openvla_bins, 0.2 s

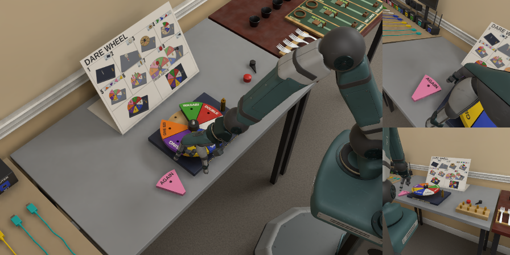R -3 111 1359, -12 80 59, -87 -37 32, 65, tips 15 -9 124, 15 98 126, 7 43 74. Base. Camera 1224, -1 -62 -78

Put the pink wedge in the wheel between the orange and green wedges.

105 142 130 106 133 151 172 128 128 128 128 128 128 128 128 128 128 128 128
